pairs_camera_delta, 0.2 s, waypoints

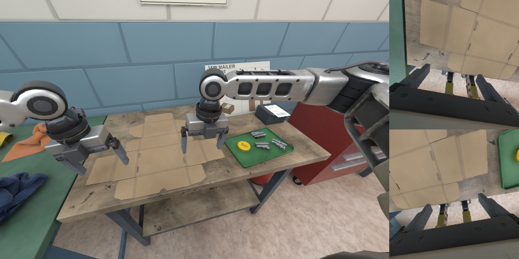R 25 58 430, -8 78 61, 97 -8 23, 110. L -263 103 375, 8 76 65, 97 -21 13, 110. Base. Head -13 39. Camera 446, 0 -77 -63

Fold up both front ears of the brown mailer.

R: position x=-1 y=+15 z=+11 rotation rx=+0.5 ry=-0.4 rz=-0.3 grip=-40 | L: position x=-1 y=+15 z=+13 grip=-40 | base forward=+0 left=+0 turn_left=+0.0 | head pan=+0.1 tilt=+0.0
